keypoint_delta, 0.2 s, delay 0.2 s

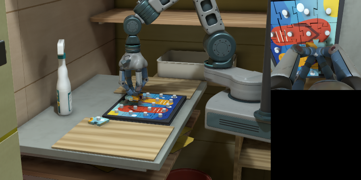R -14 539 1693, 1 100 0, -43 1 90, 9, tips 0 -14 157, 14 0 157, 0 14 157, -14 0 157. Base. Camera 614, 0 30 95, 100 2 0

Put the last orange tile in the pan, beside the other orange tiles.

R487509569497500509504500492t500508496i489500494m500488494r510500494
